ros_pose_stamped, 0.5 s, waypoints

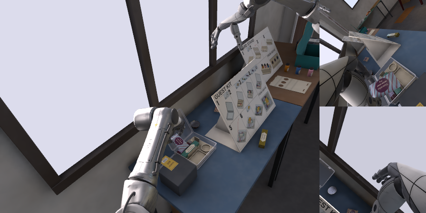R 576 -382 420, 0 0 -100, 100 0 0, 104, tips 9 -10 133, 25 112 135, 7 113 135, -11 113 131. L 635 -16 159, 19 -11 -98, 23 97 -7, 22, tips 14 -25 134, 16 -77 136, 7 -48 68, -11 -46 60. Base. Camera 234 458 780, 56 -58 -59, -78 -60 -15
right_pose: {position: {x: 0.5760, y: -0.3818, z: 0.4198}, orientation: {x: -0.707, y: -0.707, z: 0.000, w: 0.001}}
right_gripper: {position: 0.1037}
right_thumb: {thumb_x: 0.0088, thumb_y: -0.0100, thumb_z: 0.1331}
right_index: {index_x: 0.0249, index_y: 0.1122, index_z: 0.1349}
right_middle: {middle_x: 0.0065, middle_y: 0.1127, middle_z: 0.1353}
right_ring: {ring_x: -0.0114, ring_y: 0.1131, ring_z: 0.1314}
left_pose: {position: {x: 0.6354, y: -0.0161, z: 0.1587}, orientation: {x: 0.112, y: 0.988, z: -0.047, w: 0.100}}
left_gripper: {position: 0.0217}
left_thumb: {thumb_x: 0.0143, thumb_y: -0.0246, thumb_z: 0.1342}
left_index: {index_x: 0.0163, index_y: -0.0768, index_z: 0.1355}
left_middle: {middle_x: 0.0069, middle_y: -0.0482, middle_z: 0.0679}
left_ring: {ring_x: -0.0110, ring_y: -0.0464, ring_z: 0.0599}
base: {forward: 0.0000, left: 0.0000, turn_left: 0.000}

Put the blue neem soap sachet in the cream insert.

right_pose: {position: {x: 0.5759, y: -0.3817, z: 0.4199}, orientation: {x: -0.707, y: -0.707, z: 0.000, w: 0.001}}
left_pose: {position: {x: 0.6013, y: -0.0564, z: 0.1427}, orientation: {x: 0.395, y: 0.907, z: -0.098, w: 0.107}}
left_gripper: {position: 0.0061}
left_thumb: {thumb_x: 0.0133, thumb_y: -0.0399, thumb_z: 0.1304}
left_index: {index_x: 0.0187, index_y: -0.0611, index_z: 0.1324}
left_middle: {middle_x: 0.0069, middle_y: -0.0480, middle_z: 0.0679}
left_ring: {ring_x: -0.0109, ring_y: -0.0465, ring_z: 0.0598}
